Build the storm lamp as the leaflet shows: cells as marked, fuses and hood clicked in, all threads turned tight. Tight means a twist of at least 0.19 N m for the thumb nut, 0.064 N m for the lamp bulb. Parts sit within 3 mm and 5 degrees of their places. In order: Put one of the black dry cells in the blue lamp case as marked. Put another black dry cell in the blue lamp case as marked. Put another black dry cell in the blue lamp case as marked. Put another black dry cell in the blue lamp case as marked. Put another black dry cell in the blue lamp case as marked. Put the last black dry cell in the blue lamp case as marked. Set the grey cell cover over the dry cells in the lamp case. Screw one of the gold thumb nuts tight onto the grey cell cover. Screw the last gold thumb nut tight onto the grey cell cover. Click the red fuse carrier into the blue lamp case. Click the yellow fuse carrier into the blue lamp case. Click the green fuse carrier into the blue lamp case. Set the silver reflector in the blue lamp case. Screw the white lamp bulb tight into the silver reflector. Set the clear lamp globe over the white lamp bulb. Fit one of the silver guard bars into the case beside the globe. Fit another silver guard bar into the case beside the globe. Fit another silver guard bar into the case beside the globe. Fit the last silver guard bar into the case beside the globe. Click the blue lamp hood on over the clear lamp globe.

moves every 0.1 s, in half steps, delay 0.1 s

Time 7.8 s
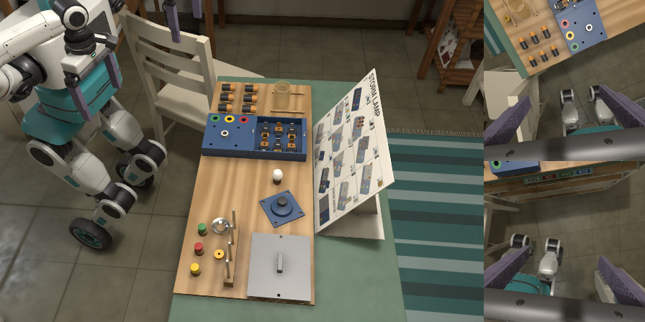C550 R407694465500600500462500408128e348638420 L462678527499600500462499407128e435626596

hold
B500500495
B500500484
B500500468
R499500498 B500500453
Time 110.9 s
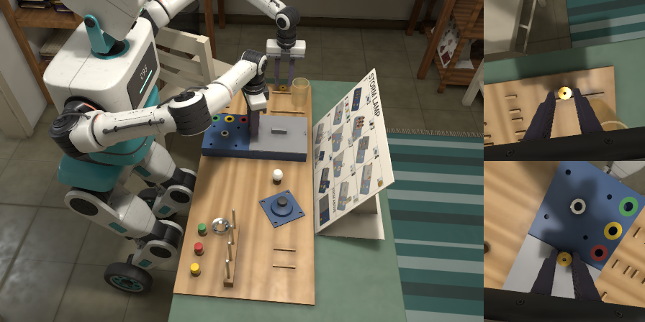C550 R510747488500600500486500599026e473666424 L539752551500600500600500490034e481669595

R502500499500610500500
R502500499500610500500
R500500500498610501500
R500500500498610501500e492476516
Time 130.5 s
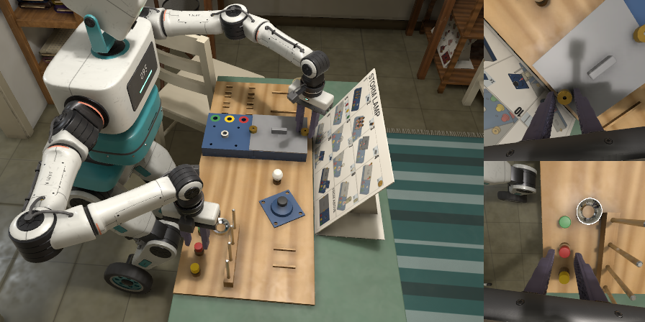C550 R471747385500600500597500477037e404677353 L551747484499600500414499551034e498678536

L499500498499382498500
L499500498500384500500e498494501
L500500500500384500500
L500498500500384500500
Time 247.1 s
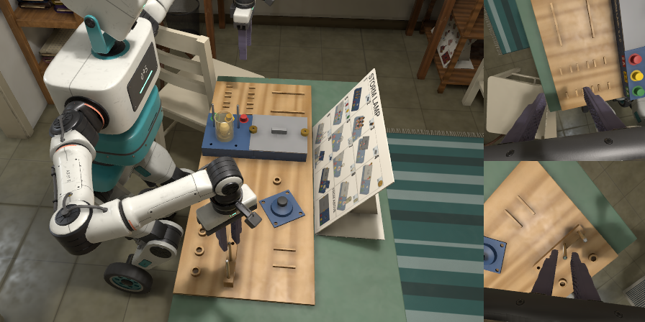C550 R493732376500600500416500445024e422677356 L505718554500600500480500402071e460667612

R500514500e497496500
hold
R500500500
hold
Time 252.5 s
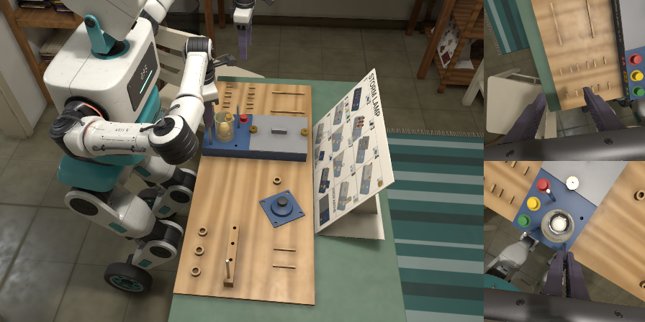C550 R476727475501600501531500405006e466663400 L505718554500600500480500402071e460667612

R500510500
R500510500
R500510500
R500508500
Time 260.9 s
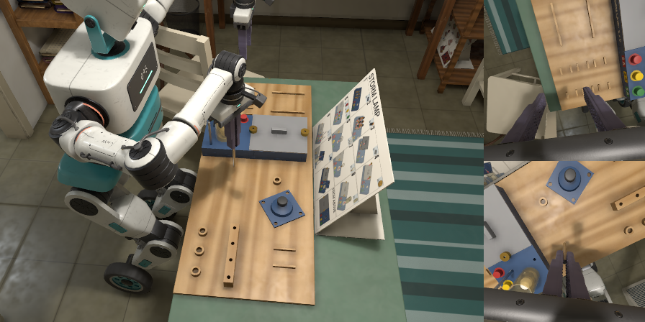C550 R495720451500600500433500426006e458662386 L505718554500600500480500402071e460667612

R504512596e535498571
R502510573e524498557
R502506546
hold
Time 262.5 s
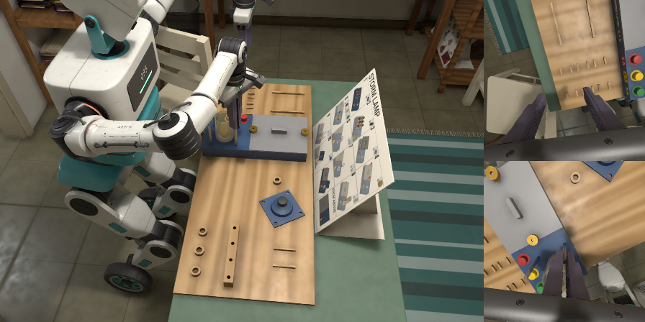C550 R496727474500600500433500426006e468663404 L505718554500600500480500402071e460667612

R500510500
R500510500
R500510500
R500508500
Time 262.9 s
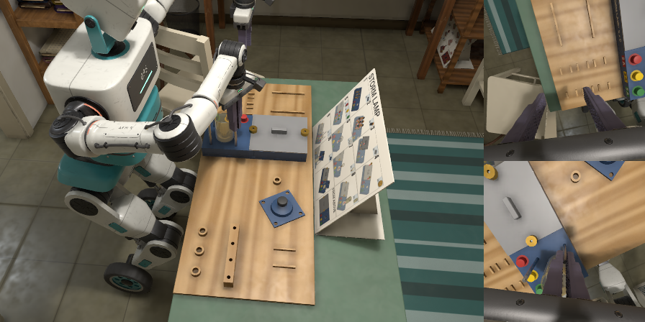C550 R496729473500600500433500426006e468664404 L505718554500600500480500402071e460667612

hold
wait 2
R500500500500500500540
hold
hold
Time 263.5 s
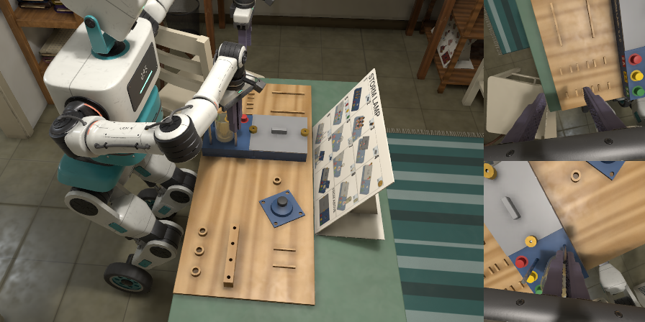C550 R496730473500600500433500426006e468665404 L505718554500600500480500402071e460667612

hold
hold
hold
R500484500
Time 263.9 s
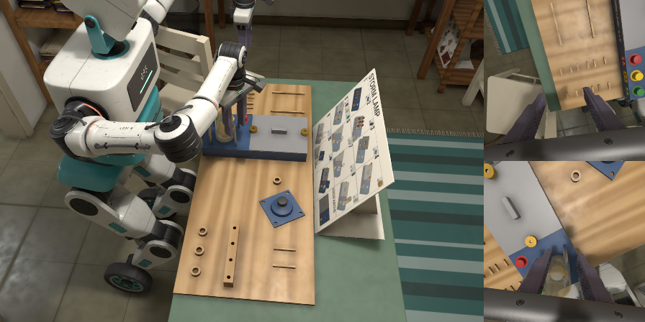C550 R496730473500600500433500426046e468665404 L505718554500600500480500402071e460667612

R500454500
R508436487500498500500
R523442463500494500500
R541472435500490500500
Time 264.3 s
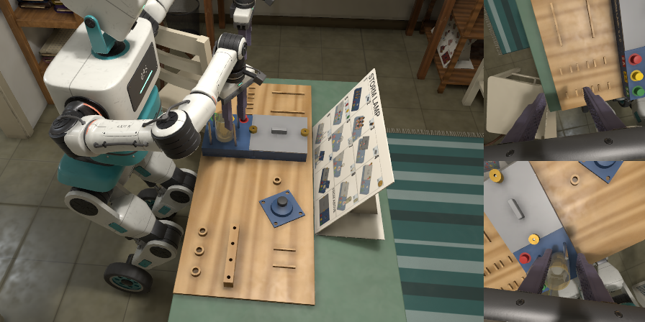C550 R496724473500600500433501425046e467662404 L505718554500600500480500402071e460667612

R555516412500488500500
R560548403498488501500
R561558400498486501500
R560560403500486500500e488534460
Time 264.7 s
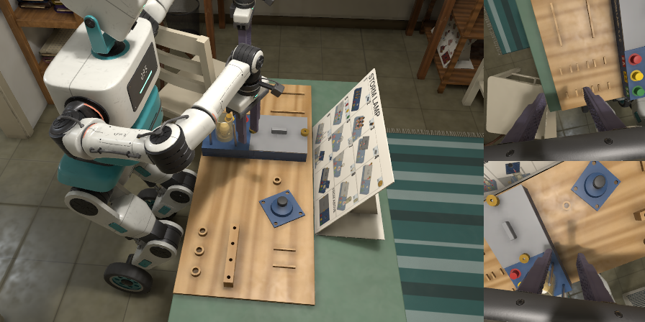C550 R506721458500600501439501421046e464666395 L505718554500600500480500402071e460667612

R560562403500486500500
R559560404499486498500
R557558408499488498500
R549550422499490498500
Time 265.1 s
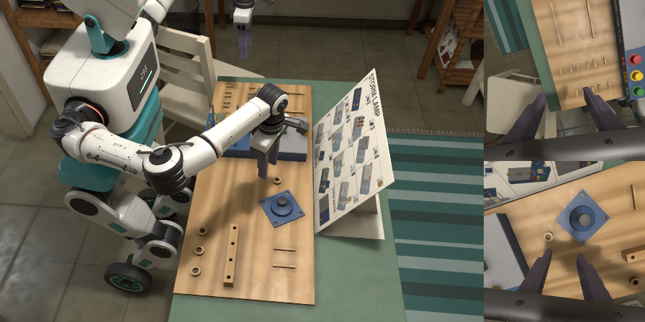C550 R521736434499600501449500414046e462674387 L505718554500600500480500402071e460667612

R539540439499492498500
R524524462499494498500
R511508484
hold
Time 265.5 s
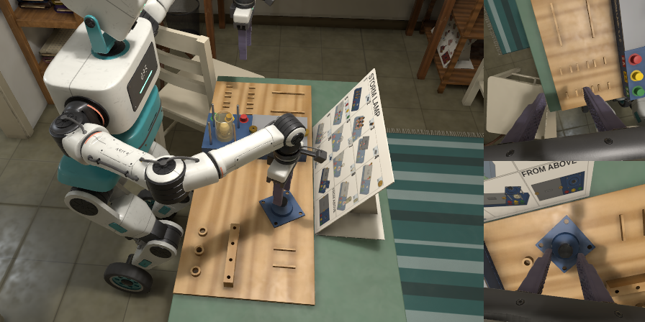C550 R529745420499600501455500411046e462679386 L505718554500600500480500402071e460667612

hold
hold
L497500470500512500464
L494502438500524500500
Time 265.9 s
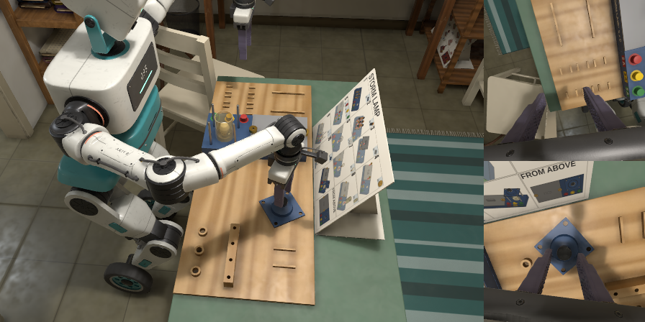C550 R529745420500600501455500411046e462679386 L505718554500600500480500402071e460667612

R500502500 L491502407500534500500e546460451
L490502388500542500500e556454434
L487502378500546500500e562458422
L485504375498548501500e560464413
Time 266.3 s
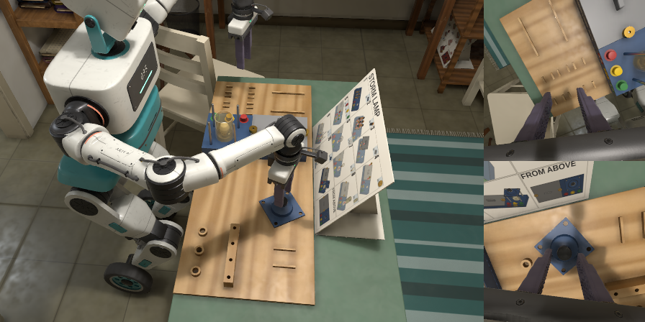C550 R529745420500600500455500411046e462679386 L503718539500600501461500408047e470659602

L486504373497548500500e556468407
L487502375497548500500e552476399
L486502373498548501500e547484396
L487502375497546500500e540490389
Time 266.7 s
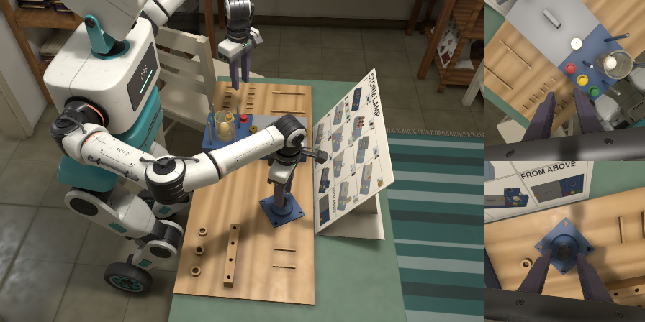C550 R529745420500600500455500411046e462679386 L500719508500600501428501430035e483652581

L488502380497544500500e531496390
L488502387497542500500e523500396
L491502407497536500500e514504415
L496500434499526498500e506504441
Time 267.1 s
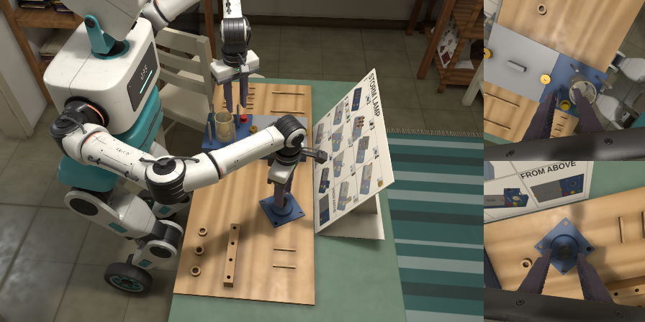C550 R529745420500600500455500411046e462679386 L497720482499600501409500458035e490651556

L498500467499512498500
hold
L502500499497500500500
hold
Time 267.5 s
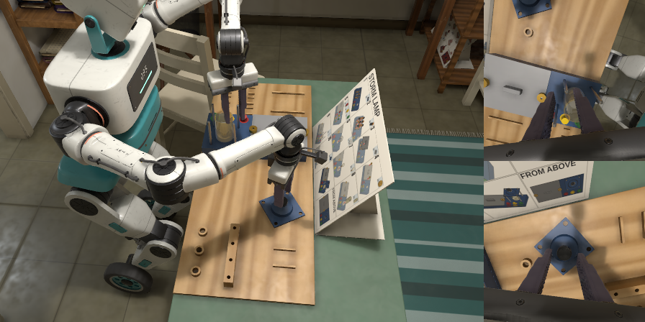C550 R529745420500600500455500411046e462679386 L496720473500600501405500469035e490651548

L500502500
L500512500
L501524502
L501528502
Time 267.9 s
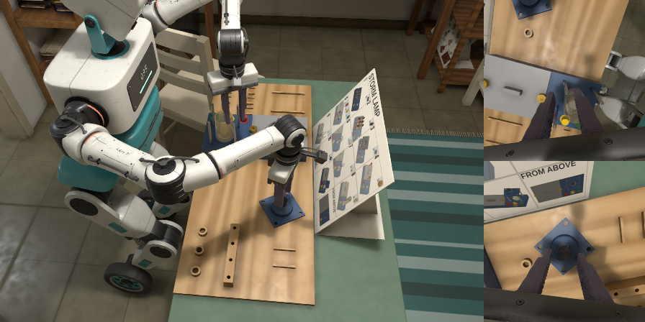C550 R529745420500600501455500411046e462679386 L496721473500600500405500469035e491652548

L500526500
L500516500
hold
hold
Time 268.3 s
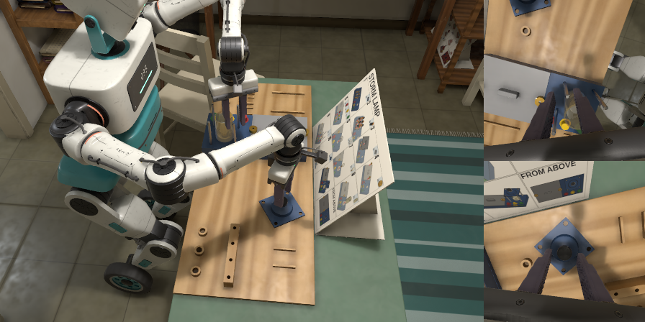C550 R529745420500600501455500411046e462679386 L496726473500600500405500469035e492654548

L500500500498500501473
hold
hold
hold
